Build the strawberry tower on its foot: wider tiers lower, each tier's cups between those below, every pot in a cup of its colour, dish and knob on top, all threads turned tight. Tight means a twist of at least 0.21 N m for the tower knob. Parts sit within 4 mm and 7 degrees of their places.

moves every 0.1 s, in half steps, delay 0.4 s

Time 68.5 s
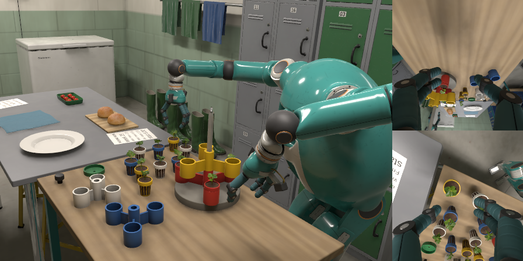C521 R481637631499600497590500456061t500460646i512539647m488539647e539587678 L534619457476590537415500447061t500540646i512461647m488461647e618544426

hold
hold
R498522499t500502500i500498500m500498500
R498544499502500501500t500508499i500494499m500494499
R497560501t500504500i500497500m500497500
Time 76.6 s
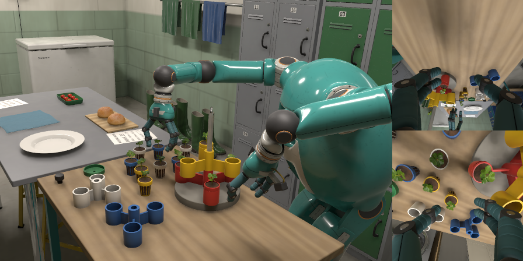C521 R470629548493598482591499459062t500460646i512539647m488539647e510579623 L534619457476590537415500447061t500540646i512461647m488461647e618544426

R495504496499502502500
hold
hold
hold
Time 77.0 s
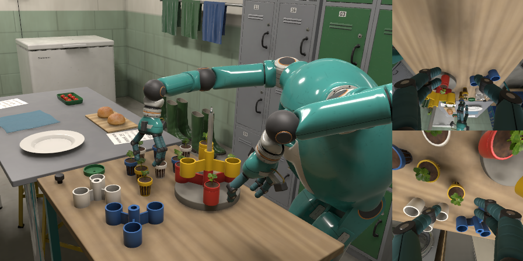C521 R462638540490597479589499454062t500460646i512539647m488539647e510584614 L534619457476590537415500447061t500540646i512461647m488461647e618544426

R498522499t500503500i500497500m500497500
R498544499t500504500
R500560500t500503500i500498500
R500562500t500503500i500497500m500497500
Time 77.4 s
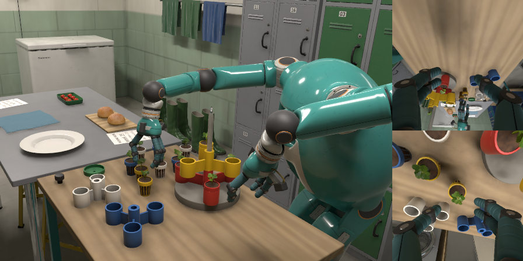C521 R461639540489597479588500453062t500460646i512539647m488539647e510584613 L534619457476590537415500447061t500540646i512461647m488461647e618544426

R500554500t500500499i500499500m500499500
R500540500t500499500
R500522500t500499500i500501500
hold
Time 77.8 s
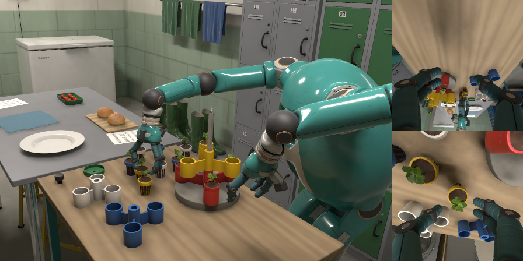C521 R461647540489597479588500453057t500463646i512536647m488537647e511589612 L534619457476590537415500447061t500540646i512461647m488461647e618544426

hold
hold
Rt500505500i500495500m500495500
hold
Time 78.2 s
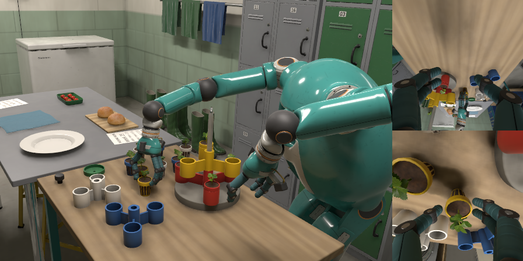C521 R461656540489597479588500453056t500463645i512535647m488536647e512593612 L534619457476590537415500447061t500540646i512461647m488461647e618544426

Rt500505500i500495500m500494500
Rt500505500i500495500m500494500
Rt500501500i500495500m500498500
Rt500502500i500499500m500498499
Rt500506499i500497499m500496499
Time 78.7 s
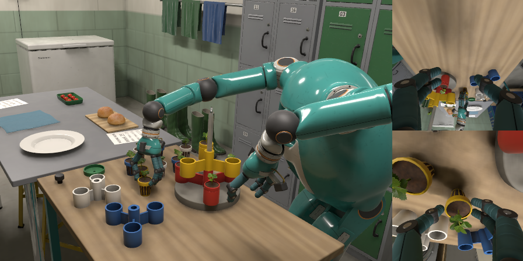C521 R461656540489597479588500453048t500467645i512532647m488532647e512593612 L534619457476590537415500447061t500540646i512461647m488461647e618544426

Rt500510498i500495499m500493498
R500490500i500494498
R500472500500498500500t500510498i500493499m500492499
R505448493499496502500e494468506
R512428483500492500500i500493499
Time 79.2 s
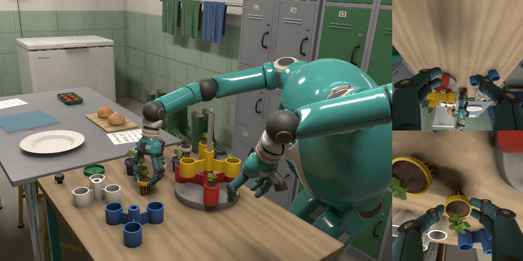C521 R461656540489597479588500453045t500468646i512530647m488530647e512593612 L534619457476590537415500447061t500540646i512461647m488461647e618544426

R522416474500488500500m500492498
R534412464500484500500
R545412459500484500500
R552414457500486500500
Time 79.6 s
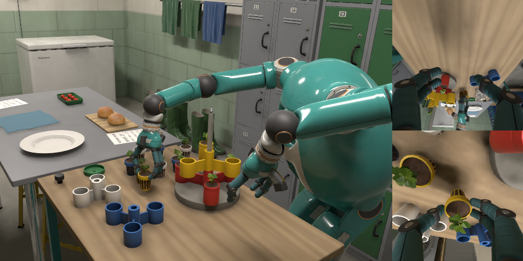C521 R461648539489597478589500455044t500469646i512530647m488530647e511590612 L534619457476590537415500447061t500540646i512461647m488461647e618544426

R559418460501486498500
R565420462501484498500e502454484
R572426466500484500500
R577432475500486500500
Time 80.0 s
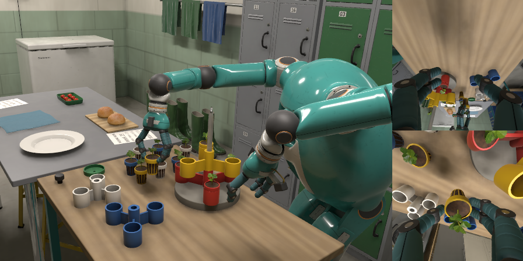C521 R470628531491597477594501465044t500469646i512530647m488530647e510581610 L534619457476590537415500447061t500540646i512461647m488461647e618544426

R586440484500486500500
R594450494500484500500
R598466506500484500500
R602484518501484498500e498492523
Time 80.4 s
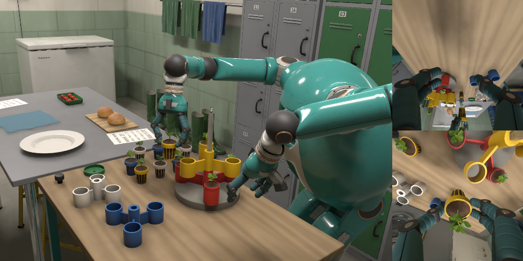C521 R485612523494597477597501476044t500469646i512530647m488530647e510572606 L534619457476590537415500447061t500540646i512461647m488461647e618544426

R601502528499486497500e498500529
R598522535501486498500
R588536538501486498500
R574548537501486498500
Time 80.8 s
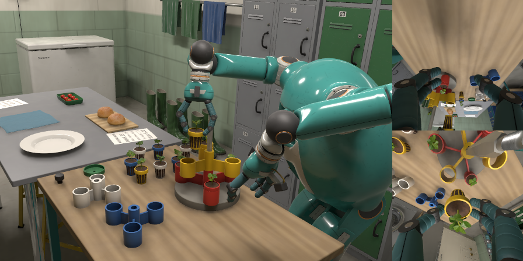C521 R506602522496597476599501487044t500469646i512530647m488530647e510567607 L534619457476590537415500447061t500540646i512461647m488461647e618544426

R557546529500488500500 L500500500
R541540521500492500500
R524526511501494498500
R509512503
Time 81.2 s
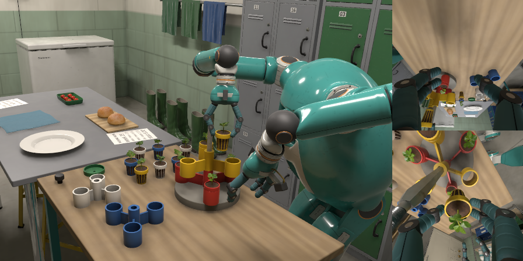C521 R527608530499597476600500498044t500469646i512530647m488530647e509569613 L534619457476590537415500447061t500540646i512461647m488461647e618544426

hold
hold
R500500500
hold
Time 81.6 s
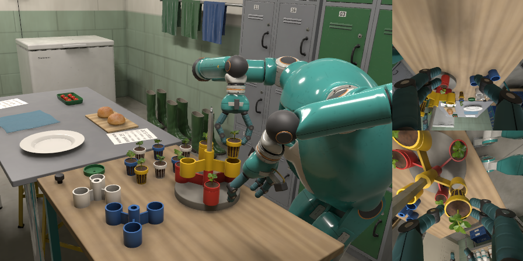C521 R534615534501597476600500504044t500469646i512530647m488530647e509575616 L534619457476590537415500447061t500540646i512461647m488461647e618544426

hold
R500518500502500501500
R500538500506500500500
R500550500
R498552499
R500546500
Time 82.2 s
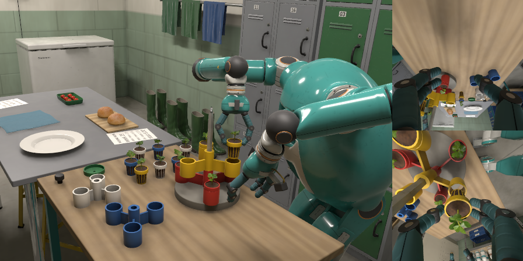C521 R535616534501597476600500504044t500469646i512530647m488530647e509575616 L534619457476590537415500447061t500540646i512461647m488461647e618544426

R500534500
R500516500
R500504500
hold
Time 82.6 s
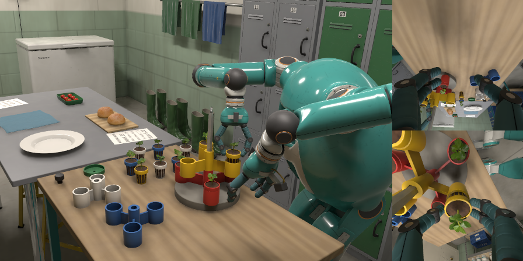C521 R535627534501598479600500504044t500469646i512530647m488530647e510580616 L534619457476590537415500447061t500540646i512461647m488461647e618544426

hold
Rt500505499i500496499m500496499
R500500500t500499500i500499500m500499500
Rt500498500i500502500m500501500
R500496500t500498500i500503500m500503500
R500484500t500497500i500504500m500504500
R500468500t500493500i500508500m500508500
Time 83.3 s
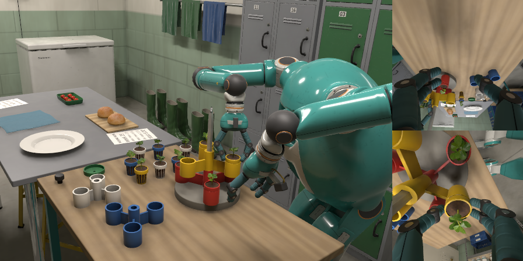C521 R535630534501598479600500504044t500469646i512530647m488530647e510583616 L534619457476590537415500447061t500540646i512461647m488461647e618544426

R503450503t500494500i500506500
R507434509
R513424522
R519422537e500446523
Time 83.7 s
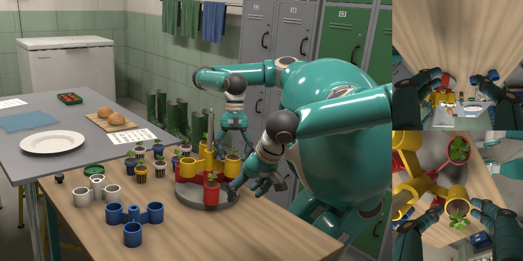C521 R535627534501598479600500504052t500465646i512533647m488533647e510581616 L534619457476590537415500447061t500540646i512461647m488461647e618544426

R513430553
R502440565
R481458563
R465478555
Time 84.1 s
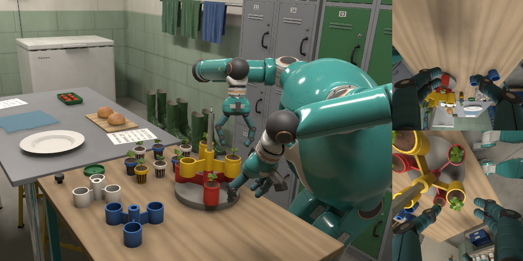C521 R536615537501598479600500504061t500460646i512538647m488539647e509574617 L534619457476590537415500447061t500540646i512461647m488461647e618544426

R462492540
R470500525
R483502513
hold
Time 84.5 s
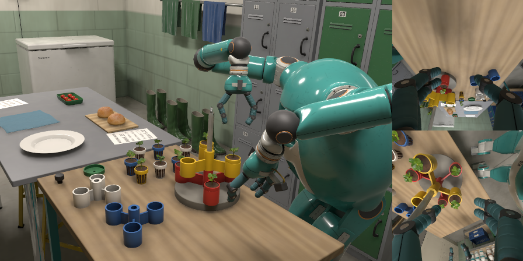C521 R536602549501598478600500504062t500460646i512538647m488539647e511567628 L534619457476590537415500447061t500540646i512461647m488461647e618544426

R498500499
hold
hold
hold
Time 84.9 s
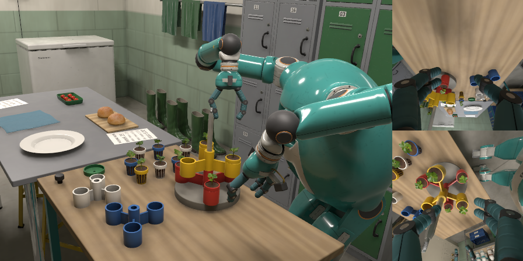C521 R530601556501598479600500504062t500460646i512538647m488539647e512568637 L534619457476590537415500447061t500540646i512461647m488461647e618544426

B500499501
B501496504
B502492508
B504488512
B505484516
B506480520
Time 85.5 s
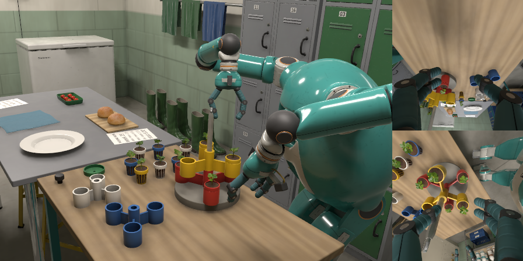C521 R530601556501598479600500504062t500460646i512538647m488539647e512568636 L534619457476590537415500447061t500540646i512461647m488461647e618544426

B507477524
B508474527
B509471530
B510468533
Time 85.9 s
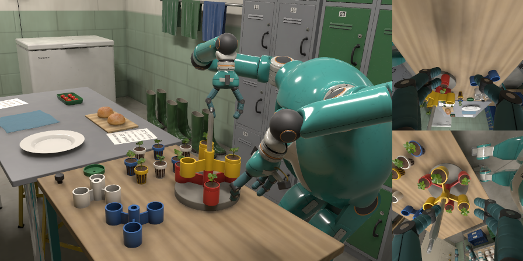C521 R527601558502598479600500508062t500460646i512538647m488539647e507568637 L536619460475590536418500443061t500540646i512461647m488461647e621544431

B510466535
B511465536
B511464537
B511463538
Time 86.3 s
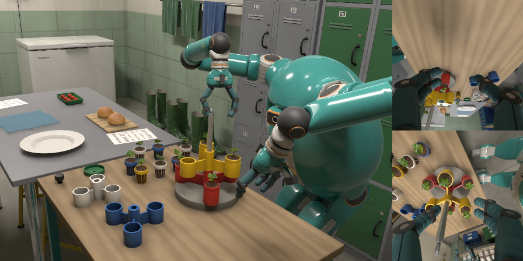C521 R523601561504598479599500517062t500460646i512538647m488539647e496568639 L539619464472590534423500436061t500540646i512461647m488461647e627544442

B512462538
B512463538
B511464537
B511465536
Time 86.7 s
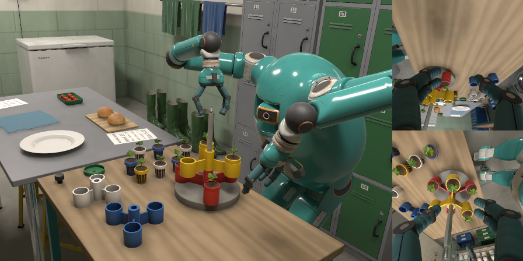C521 R516601565506598480596500528062t500460646i512538647m488539647e481568640 L543619471468590531431500428061t500540646i512461647m488461647e633544458

B510466534
B510468532
B509471530
B508474527
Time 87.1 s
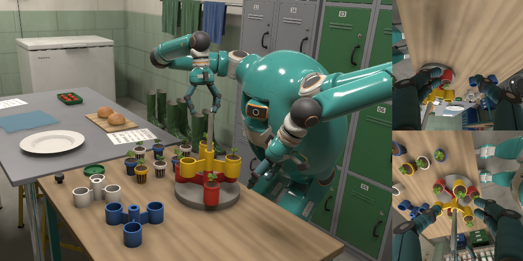C521 R508601569508598481592500538062t500460646i512538647m488539647e466568639 L547619479465590527439500420061t500540646i512461647m488461647e637544476

B507477524
B506481520
B504484516
B503488512
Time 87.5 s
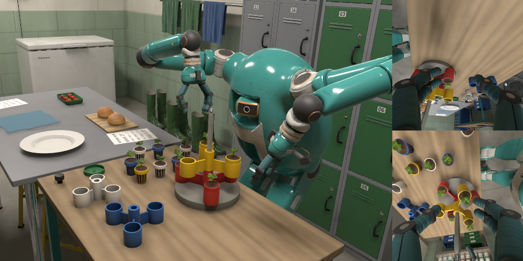C521 R501601572510598481588500548062t500460646i512538647m488539647e449568636 L549619486462590523448500414061t500540646i512461647m488461647e639544495

B502492508
B501496504
hold
hold
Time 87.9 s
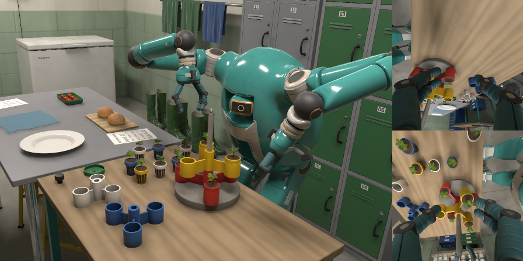C521 R498601573511598482585500552062t500460646i512538647m488539647e444568634 L550619489461590521452500412061t500540646i512461647m488461647e639544502

hold
hold
R488512498502506501500
R477526494504512501500
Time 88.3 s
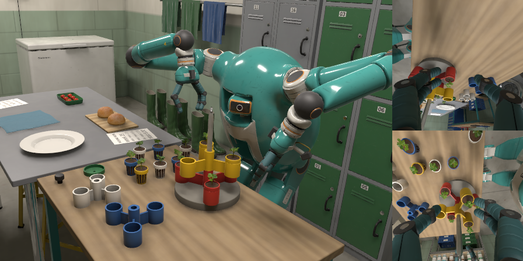C521 R497601573511598482585500553062t500460646i512538647m488539647e442568634 L550619490461590520453500412061t500540646i512461647m488461647e639544504

R464542487506520502500
R453552483507526505500
R441560481507530505500
R433564478509534503500
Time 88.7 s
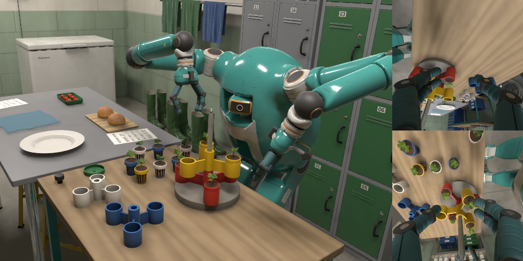C521 R495604572510598483587500549062t500460646i512538647m488539647e442569635 L550619490461590520453500412061t500540646i512461647m488461647e639544504

R430564477509534503500
R428562476509534503500
R427560478510534502500
R426556480510534502500
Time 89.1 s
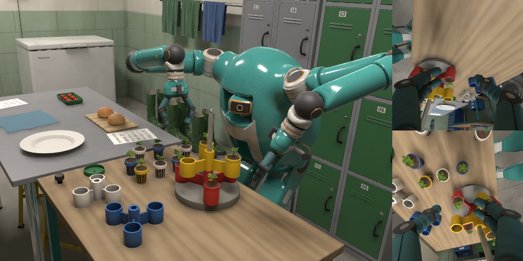C521 R484615569505599486595500532062t500460646i512538647m488539647e441573636 L550619490461590520453500412061t500540646i512461647m488461647e639544504

R432552482510532502500
R438548484508528501500
R453538489506522500500
R469528493504514501500
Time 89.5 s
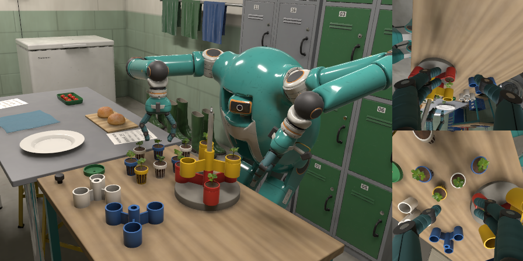C521 R468628564501600494600499506062t500460646i512538647m488539647e441579636 L550619490461590520453500412061t500540646i512461647m488461647e639544504

R484514496502508501500
R494504498
hold
hold
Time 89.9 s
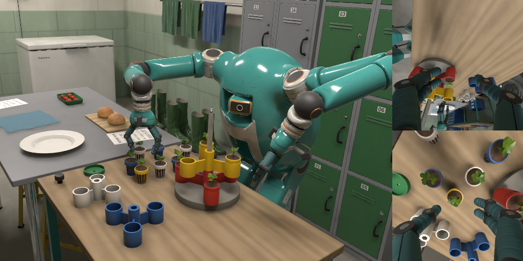C521 R456637561501600500599499487062t500460646i512538647m488539647e442584634 L550619490461590520453500412061t500540646i512461647m488461647e639544504

hold
R498520499t500502500i500499500m500499500
R496544499t500506499i500496499m500496499
R498560499t500501500i500499500m500499500e504524501
R500564500t500505500i500496500m500496500e504524501
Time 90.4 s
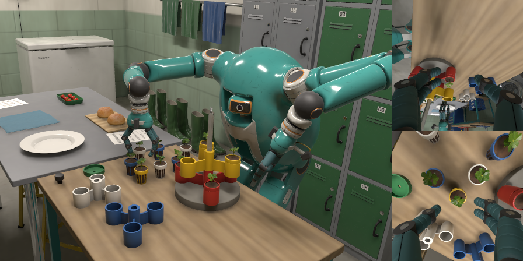C521 R455639560500600500599500485062t500460646i512538647m488539647e442585633 L550619490461590520453500412061t500540646i512461647m488461647e639544504

R500554500499500502500t500499500i500500501m500499500
R500540500
R498518499i500501500
R500506500
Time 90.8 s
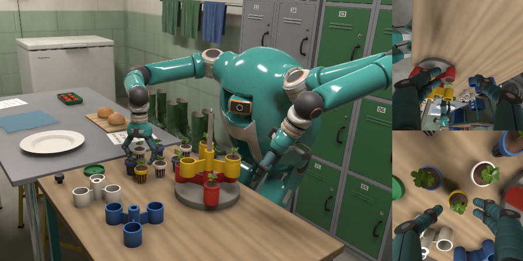C521 R454648560500600500599500485057t500463645i512536646m488537646e443588633 L550619490461590520453500412061t500540646i512461647m488461647e639544504

hold
hold
Rt500505500i500495500m500495500
hold
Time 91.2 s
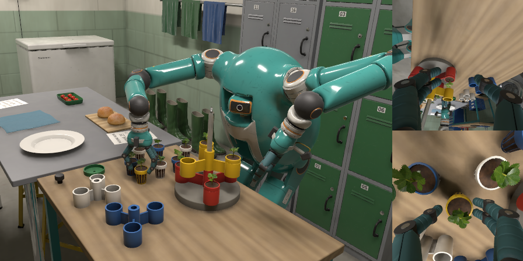C521 R454656560500600500599500485056t500463645i512536647m488536646e443592633 L550619490461590520453500412061t500540646i512461647m488461647e639544504

Rt500505500i500495500m500495500
Rt500505500i500495500m500495500
Rt500505500i500495500m500495500
Rt500501500i500499500m500499500
Rt500504499i500497499m500497499
Rt500508498i500494498m500495499
R500492500t500509498m500494499
R502474501t500510498i500493499m500493499
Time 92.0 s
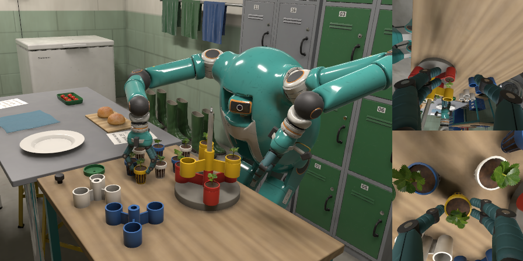C521 R454656560500600500599500485046t500468646i512531647m488530647e443592633 L550619490461590520453500412061t500540646i512461647m488461647e639544504

R508450495t500509498
R522430487
R533418480
R543412475
R551412470
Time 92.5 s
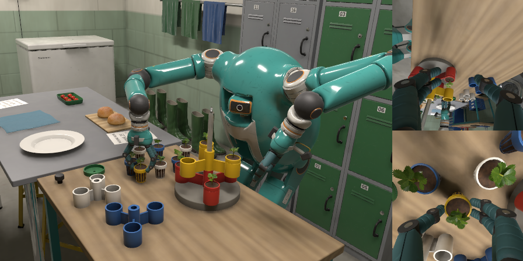C521 R454653560500600500599500485044t500469645i512530646m488530647e443591633 L550619490461590520453500412061t500540646i512461647m488461647e639544504

R555414467
R559422462
R565428455e528452440
R573440450e535438438
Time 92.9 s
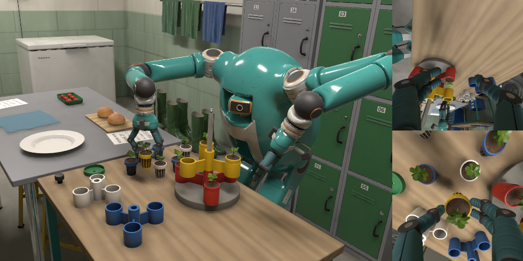C521 R461636556500600500599500485044t500469645i512530647m488530647e444583628 L550619490461590520453500412061t500540646i512461647m488461647e639544504

R577452445e545446435
R578470443e548470437
R573494446e550490437
R559512453e544502448
